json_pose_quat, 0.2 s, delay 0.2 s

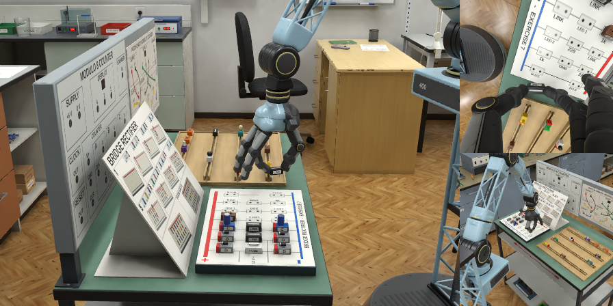R 677 79 104, 1 0 -100, 100 4 1, 28, tips 0 -28 175, 30 95 177, 0 24 176, -30 95 177. Camera 1096 1321 630, -22 -91 -35, -97 23 -1
{"arm": {"position": [0.677, 0.079, 0.104], "rotation": [0.002, 0.692, 0.722, 0.003], "gripper": 0.028, "thumb": [0.000, -0.028, 0.175], "index": [0.030, 0.095, 0.177], "middle": [0.000, 0.024, 0.176], "ring": [-0.030, 0.095, 0.177]}}

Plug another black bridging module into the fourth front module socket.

{"arm": {"position": [0.703, 0.181, 0.101], "rotation": [0.005, 0.775, 0.632, 0.003], "gripper": 0.014, "thumb": [0.000, 0.008, 0.158], "middle": [0.000, -0.027, 0.146], "ring": [-0.030, 0.094, 0.177]}}
